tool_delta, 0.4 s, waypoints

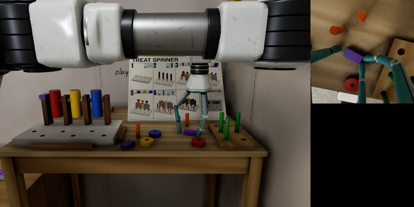R 144 273 680, 0 100 0, 96 0 -29, 39, tips 0 -61 200, 8 4 199, -8 4 199. Camera 287, 0 24 97, 100 1 0

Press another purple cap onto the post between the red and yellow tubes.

R500500500500500500475t500528500i498499500m502499500
